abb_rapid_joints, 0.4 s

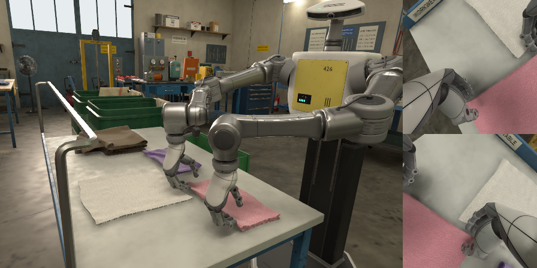R joints 72 25 -69 64 80 -87 54, 686 -70 850, -67 2 -74, 74 -3 -67, 31, tips 15 27 134, 25 74 135, 6 75 135, -11 75 132. L joints 69 31 -68 66 80 -88 44, 692 146 850, -67 2 -74, -74 3 67, 31, tips 15 -27 134, 25 -74 135, 7 -74 135, -11 -75 131. Torso joints 719. Base. Camera 1149 608 1236, -57 -78 -26, -81 58 4
T_ROB_R: MoveAbsJ [71.8,24.7,-69.3,64.4,79.8,-86.9,53.9], vmax, fine, tool0;
T_ROB_R: g_MoveTo 31.1;
T_ROB_R: Set_thumb [14.7,27.0,133.8];
T_ROB_R: Set_index [25.2,74.2,135.3];
T_ROB_R: Set_middle [6.4,74.6,135.3];
T_ROB_R: Set_ring [-11.4,74.9,131.6];
T_ROB_L: MoveAbsJ [69.4,31.1,-67.6,65.8,80.1,-87.5,44.1], vmax, fine, tool0;
T_ROB_L: g_MoveTo 30.9;
T_ROB_L: Set_thumb [14.7,-27.2,134.4];
T_ROB_L: Set_index [24.7,-74.3,135.5];
T_ROB_L: Set_middle [6.7,-74.4,135.2];
T_ROB_L: Set_ring [-11.2,-75.2,131.3];
Set_torso [719.4];
Set_base [0.0,0.0,0.0];

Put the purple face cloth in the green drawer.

T_ROB_R: MoveAbsJ [74.0,26.0,-69.7,65.7,79.8,-86.2,54.8], vmax, fine, tool0;
T_ROB_R: g_MoveTo 31.3;
T_ROB_R: Set_thumb [14.9,26.9,133.8];
T_ROB_R: Set_index [25.2,74.2,135.2];
T_ROB_R: Set_middle [6.4,74.6,134.9];
T_ROB_R: Set_ring [-11.3,74.8,131.6];
T_ROB_L: MoveAbsJ [71.0,32.4,-67.0,67.5,78.8,-87.2,45.0], vmax, fine, tool0;
T_ROB_L: g_MoveTo 30.6;
T_ROB_L: Set_thumb [14.9,-27.6,134.7];
T_ROB_L: Set_index [24.7,-74.4,135.3];
T_ROB_L: Set_ring [-11.2,-75.3,131.2];
Set_base [0.1,-0.1,0.0];
